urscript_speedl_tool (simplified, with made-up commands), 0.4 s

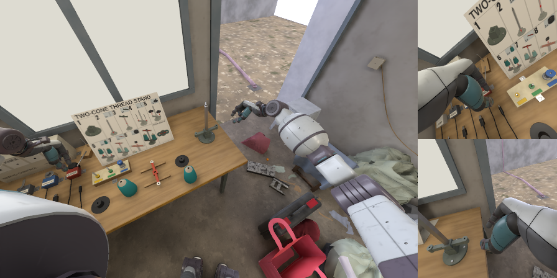R 154 619 666, -67 74 -4, -7 0 100, 21, tips 22 30 153, 23 87 154, 9 54 93. L -647 600 334, 9 96 -26, 40 -27 -88, 9, tips 21 -38 154, 23 -80 155, 8 -54 93. Base. Camera 753, 0 78 63, 100 0 0

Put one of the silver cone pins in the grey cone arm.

right: speedl(in_tool([0.000, 0.000, 0.000, 0.00, 0.00, 0.00]), a=5)
right: rq_move(210)
right: set_thumb([0.000, 0.000, 0.000])
right: set_index([0.000, 0.000, 0.000])
right: set_middle([0.000, 0.000, 0.000])
left: speedl(in_tool([-0.014, -0.008, 0.018, -0.05, -0.21, 0.80]), a=5)
left: rq_move(235)
left: set_thumb([0.000, 0.000, 0.000])
left: set_index([0.000, 0.000, 0.000])
left: set_middle([0.000, 0.000, 0.000])
set_base([0.000, 0.000, 0.000])
